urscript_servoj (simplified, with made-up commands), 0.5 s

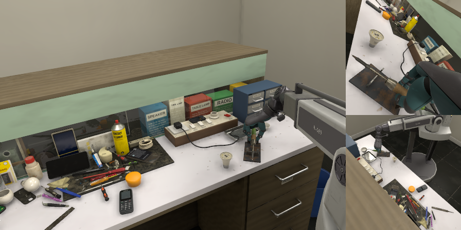R joints 76 80 118 38 -73 -88, 308 -561 54, 1 -4 -100, 100 4 1, 16, tips 15 30 122, 23 61 123, 6 61 123, -8 29 64, -17 31 57. Torso joints 615. Camera 278 444 653, 34 -84 -43, -94 -34 -8
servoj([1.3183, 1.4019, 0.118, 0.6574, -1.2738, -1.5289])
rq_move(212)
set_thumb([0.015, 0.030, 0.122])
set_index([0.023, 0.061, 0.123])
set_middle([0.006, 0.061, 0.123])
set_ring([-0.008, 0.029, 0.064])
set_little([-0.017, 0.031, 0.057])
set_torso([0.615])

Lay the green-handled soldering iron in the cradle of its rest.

servoj([1.3168, 1.3788, 0.122, 0.6545, -1.2583, -1.5389])
rq_move(252)
set_thumb([0.015, 0.035, 0.121])
set_index([0.023, 0.059, 0.123])
set_middle([0.006, 0.059, 0.122])
set_ring([-0.008, 0.029, 0.063])
set_little([-0.016, 0.031, 0.058])
